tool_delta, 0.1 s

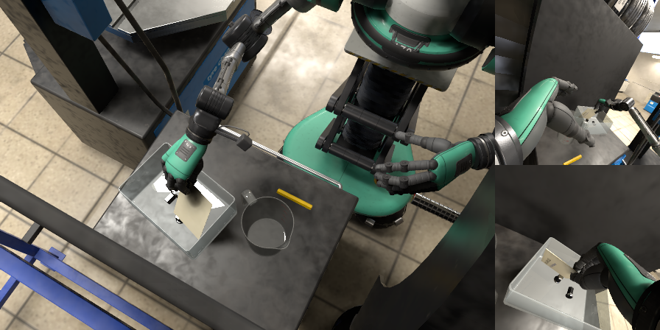R -163 929 342, -11 98 -19, -64 -21 -74, 0, tips 17 43 125, 21 53 125, 1 52 124, -11 43 119, -27 51 109. L 251 729 332, -84 39 37, 51 36 78, 96, tips 15 12 123, 21 -106 124, 4 -106 125, -13 -107 122, -28 -104 102. Camera 1826, -2 92 39, 100 3 0

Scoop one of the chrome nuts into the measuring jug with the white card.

R501489498501500500500t504539477i498475486m503491495r500501500l500501500 L500500500
